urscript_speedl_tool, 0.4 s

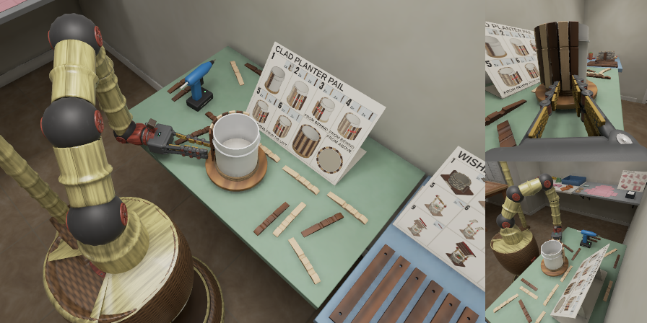R -129 930 670, 97 1 -25, -25 0 -97, 27. Base. Camera 1001, 0 83 55, 100 0 0

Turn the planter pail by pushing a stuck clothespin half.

speedl(in_tool([-0.001, -0.001, -0.069, 0.00, 0.00, 0.00]), a=5)
rq_move(202)
set_base([0.000, 0.000, 0.000])
